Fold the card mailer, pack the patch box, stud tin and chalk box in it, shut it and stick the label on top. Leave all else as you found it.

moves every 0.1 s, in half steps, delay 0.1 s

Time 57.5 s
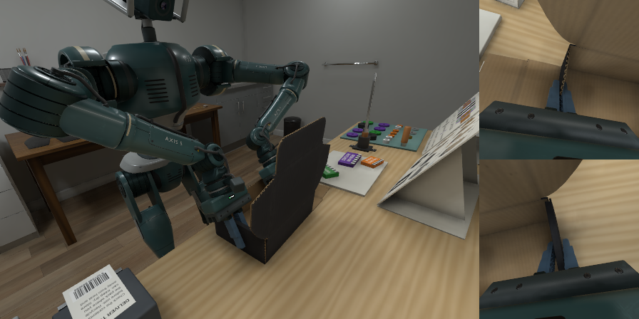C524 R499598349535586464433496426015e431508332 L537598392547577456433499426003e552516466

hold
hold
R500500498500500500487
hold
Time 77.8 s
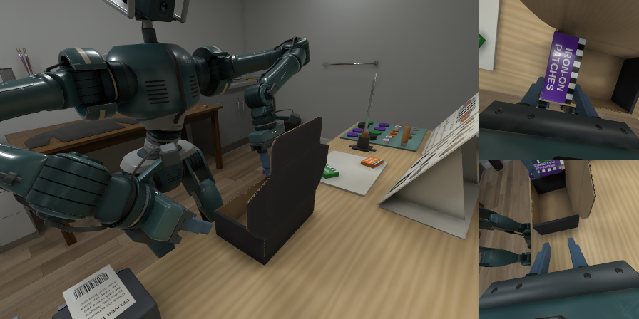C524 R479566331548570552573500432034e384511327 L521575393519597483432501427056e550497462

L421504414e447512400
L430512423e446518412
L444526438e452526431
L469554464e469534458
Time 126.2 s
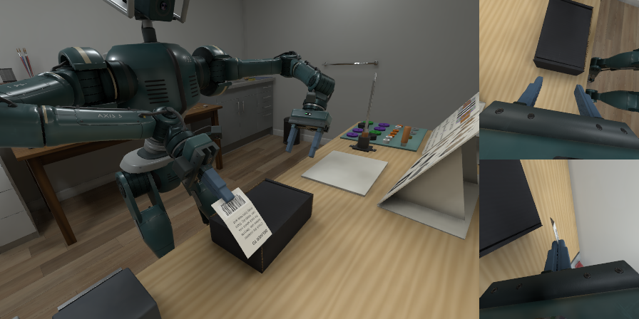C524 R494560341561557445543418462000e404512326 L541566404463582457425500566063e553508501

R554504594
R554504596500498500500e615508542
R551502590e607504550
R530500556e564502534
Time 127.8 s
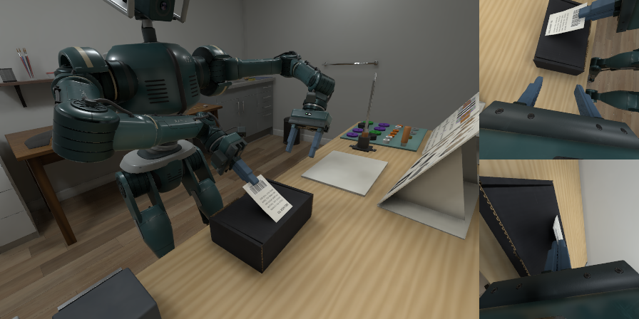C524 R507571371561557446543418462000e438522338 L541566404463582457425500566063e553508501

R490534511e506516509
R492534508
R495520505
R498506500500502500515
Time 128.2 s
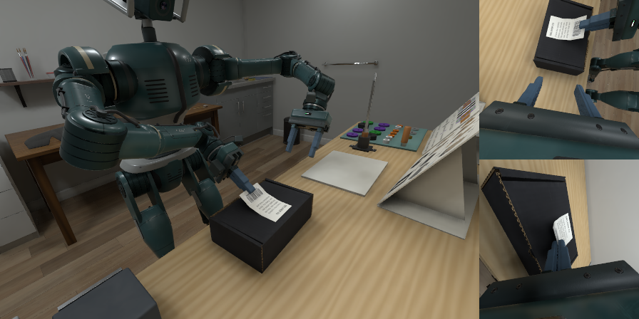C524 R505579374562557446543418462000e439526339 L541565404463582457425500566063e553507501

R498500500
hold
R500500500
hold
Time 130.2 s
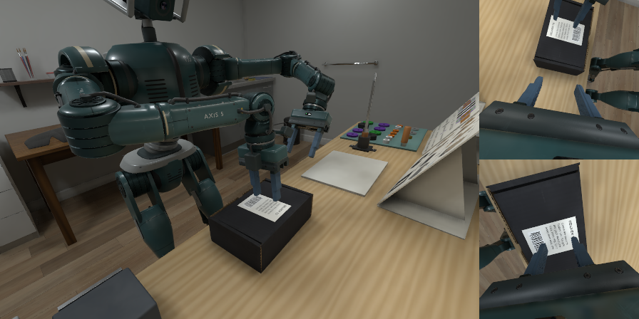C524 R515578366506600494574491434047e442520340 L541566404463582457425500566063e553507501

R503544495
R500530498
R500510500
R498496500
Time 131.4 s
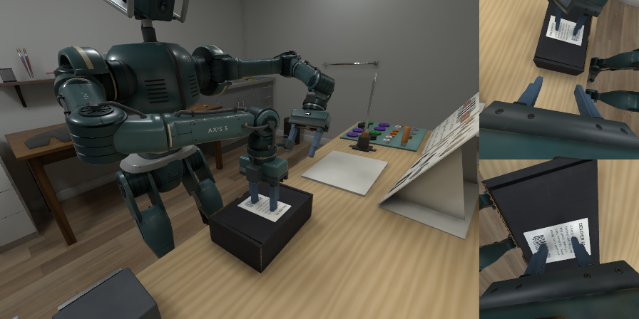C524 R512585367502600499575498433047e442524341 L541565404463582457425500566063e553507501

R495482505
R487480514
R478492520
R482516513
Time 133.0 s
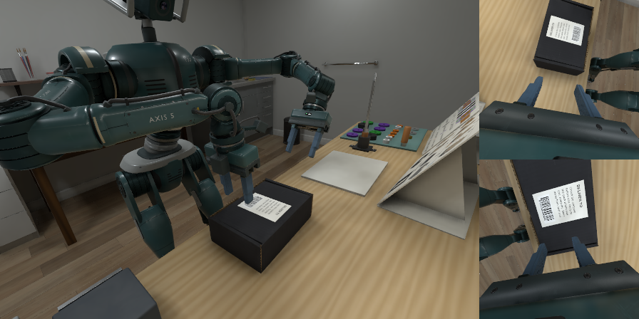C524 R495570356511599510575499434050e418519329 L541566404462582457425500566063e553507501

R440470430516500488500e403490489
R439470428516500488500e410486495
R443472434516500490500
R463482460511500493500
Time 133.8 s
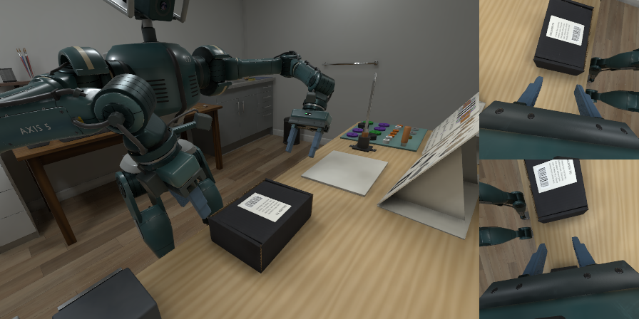C524 R477561335523594526575500433050e390517326 L541566404463582457425500566063e553508501

hold
hold
hold
hold
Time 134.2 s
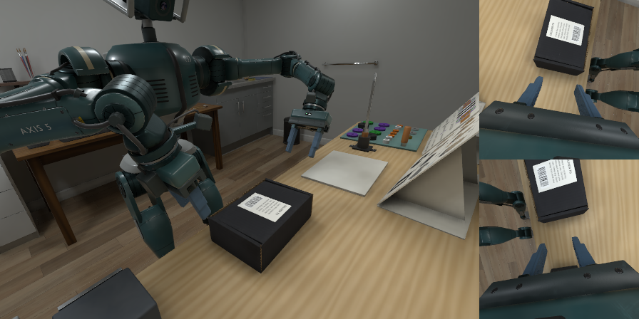C524 R477561335523594525575500433050e390517326 L541566404463582457425500566063e553508501

hold
hold
hold
hold
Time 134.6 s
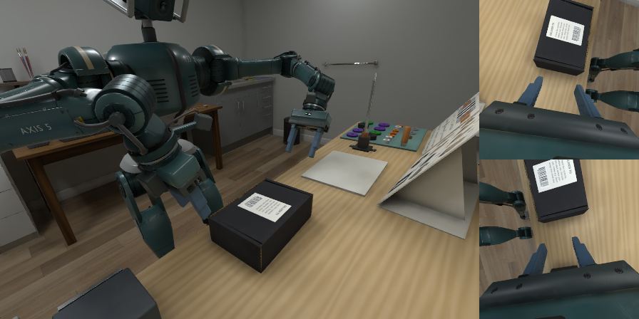C524 R477561335523594525575500433050e390517326 L541566404463582457425500566063e553508501

done
